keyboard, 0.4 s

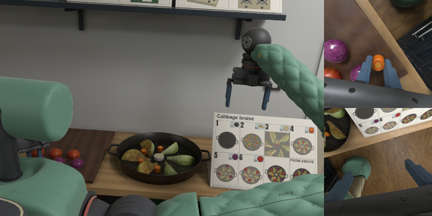R 299 325 915, 0 100 0, 100 0 -9, 110. L -474 654 1005, 0 100 0, -80 0 -60, 25. Camera 705, 2 36 93, 100 -5 0

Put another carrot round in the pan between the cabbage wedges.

R> d1 L> d75 r29 w25 e2 x10
